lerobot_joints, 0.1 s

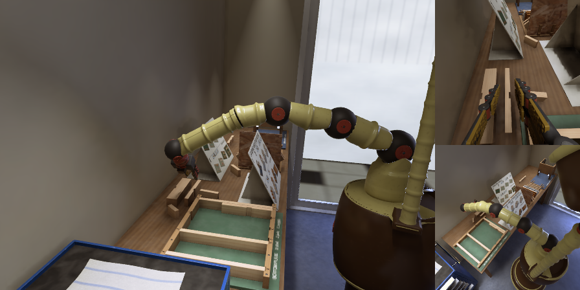R joints -22 68 2 49 -50 76 -63, 845 110 938, 20 -73 -66, -96 -27 0, 34. Torso joints 245. Base. Camera 112 1254 1506, 44 -85 -30, -88 -47 2
{"j1.pos": -22.2, "j2.pos": 68.4, "j3.pos": 2.2, "j4.pos": 48.7, "j5.pos": -50.4, "j6.pos": 75.7, "j7.pos": -63.1, "grip.pos": 26, "t1.pos": 244.7, "forward.pos": 0.0, "left.pos": 0.0, "turn_left.pos": 0.0}

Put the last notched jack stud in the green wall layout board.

{"j1.pos": -21.3, "j2.pos": 68.5, "j3.pos": 2.5, "j4.pos": 48.8, "j5.pos": -50.8, "j6.pos": 74.7, "j7.pos": -63.1, "grip.pos": 26, "t1.pos": 244.7, "forward.pos": 0.0, "left.pos": 0.0, "turn_left.pos": 0.0}
